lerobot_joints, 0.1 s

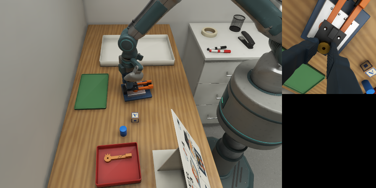R joints -17 50 92 1 37 -38, 607 176 66, 0 1 -100, -82 58 0, 23. Torso joints 252. Base. Camera 282 788 736, 27 -63 -73, -91 -42 3
{"j1.pos": -16.9, "j2.pos": 50.0, "j3.pos": 92.1, "j4.pos": 0.6, "j5.pos": 37.3, "j6.pos": -38.3, "grip.pos": 26, "t1.pos": 251.9, "forward.pos": 0.0, "left.pos": 0.0, "turn_left.pos": 0.0}

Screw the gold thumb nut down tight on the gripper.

{"j1.pos": -17.0, "j2.pos": 50.6, "j3.pos": 90.8, "j4.pos": 0.2, "j5.pos": 38.0, "j6.pos": -8.9, "grip.pos": 16, "t1.pos": 252.0, "forward.pos": 0.0, "left.pos": 0.0, "turn_left.pos": 0.0}
